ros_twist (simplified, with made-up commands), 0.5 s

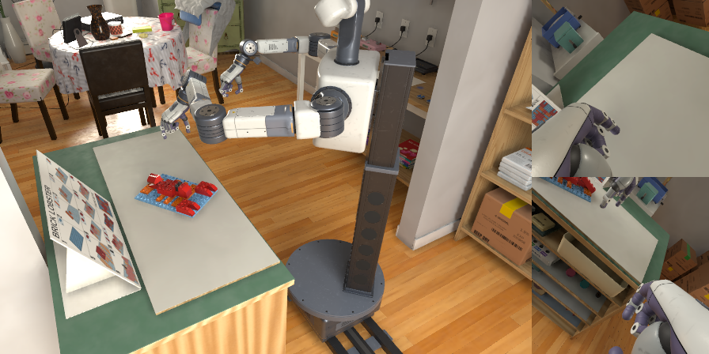R 562 -286 126, 0 0 -100, 64 77 0, 21, tips 17 22 107, 17 72 108, 6 44 74, -10 40 66, -21 39 60. L 665 62 112, -5 -7 -100, -79 -61 8, 53, tips 15 -1 124, 15 -93 125, 6 -44 75, -10 -40 66, -22 -39 60. Base. Camera -60 1284 888, 23 -78 -58, -96 -28 -1

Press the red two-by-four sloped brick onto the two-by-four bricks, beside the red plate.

right_twist: {linear: {x: 0.000, y: 0.000, z: 0.000}, angular: {x: 0.00, y: 0.00, z: 0.00}}
right_gripper: {position: 0.021}
right_thumb: {thumb_x: 0.000, thumb_y: 0.000, thumb_z: 0.000}
right_index: {index_x: 0.000, index_y: 0.000, index_z: 0.000}
right_middle: {middle_x: 0.000, middle_y: 0.000, middle_z: 0.000}
right_ring: {ring_x: 0.000, ring_y: 0.000, ring_z: 0.000}
right_little: {little_x: 0.000, little_y: 0.000, little_z: 0.000}
left_twist: {linear: {x: 0.011, y: 0.205, z: -0.002}, angular: {x: -0.22, y: 0.29, z: -1.29}}
left_gripper: {position: 0.052}
left_thumb: {thumb_x: 0.000, thumb_y: 0.000, thumb_z: 0.000}
left_index: {index_x: 0.000, index_y: 0.000, index_z: 0.000}
left_middle: {middle_x: 0.000, middle_y: 0.000, middle_z: 0.000}
left_ring: {ring_x: 0.000, ring_y: 0.000, ring_z: 0.000}
left_little: {little_x: 0.000, little_y: 0.000, little_z: 0.000}
cmd_vel: {linear: {x: 0.000, y: 0.000}, angular: {z: 0.000}}
